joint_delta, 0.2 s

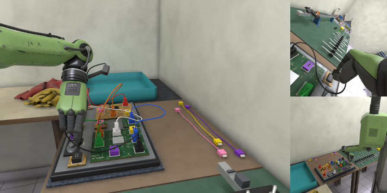R joints -14 23 94 -111 131, 216 -379 107, -10 7 -99, -70 -72 2, 6, tips 19 32 124, 15 62 125, 7 45 63, -10 43 55. Torso joints 926. Base. Camera -46 -767 359, 78 53 -32, 56 -83 -1

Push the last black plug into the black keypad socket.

R513490471493499494t500507498i501493498m500500500r500499500 B500500500
